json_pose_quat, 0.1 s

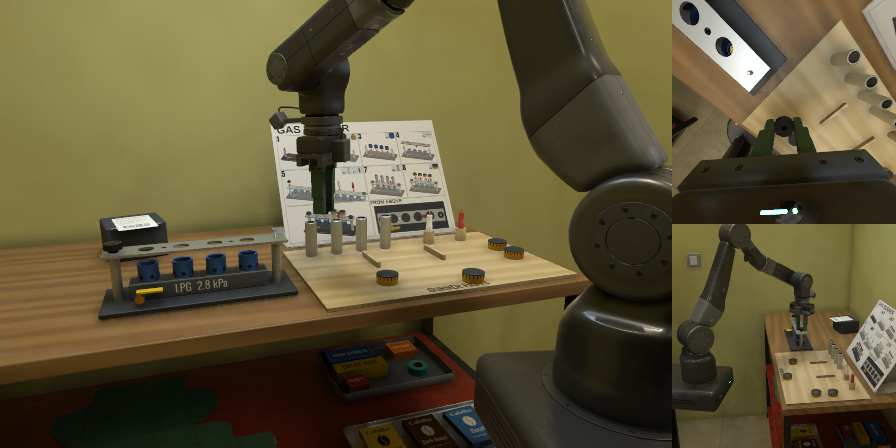R 459 307 144, 0 0 -100, 90 -43 0, 26. Base. Camera -409 337 325, 97 -6 -24, -6 -100 -1
{"arm": {"position": [0.459, 0.307, 0.144], "rotation": [0.000, 0.846, 0.534, -0.003], "gripper": 0.026}, "base": [0.000, 0.000, 0.000]}

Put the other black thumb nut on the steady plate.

{"arm": {"position": [0.455, 0.337, 0.158], "rotation": [0.001, 0.804, 0.595, 0.001], "gripper": 0.018}}
